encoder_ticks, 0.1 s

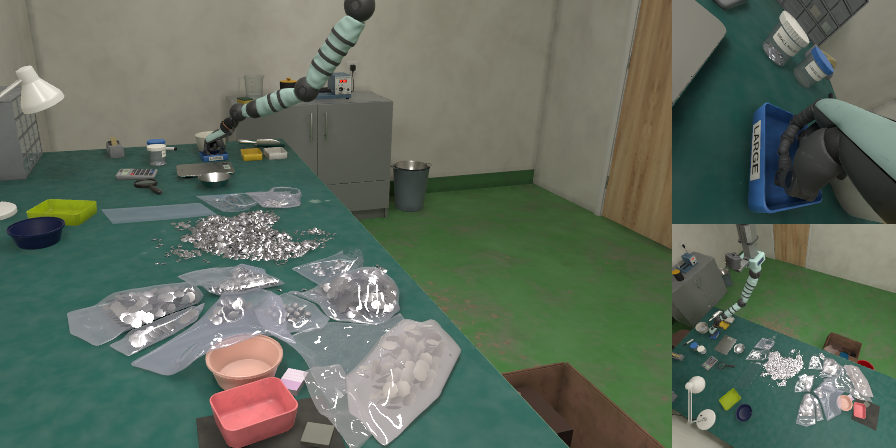R joints 36 28 48 -2 -37 -16, 525 -365 6, -3 -17 -98, 93 -36 3, 0, tips 15 39 109, 21 52 110, 5 44 65, -12 42 58, -28 39 52. Torso joints 338. Base. Camera 737 2151 661, -27 -89 -36, -96 29 1
2458,2369,2599,2022,1631,1864,0,15,39,109,21,52,110,5,44,65,-12,42,58,-28,39,52,338,0,0,2048

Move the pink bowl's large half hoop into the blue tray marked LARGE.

2458,2373,2585,2022,1643,1864,0,16,43,107,21,48,108,5,45,65,-11,42,58,-27,39,52,338,0,0,2048
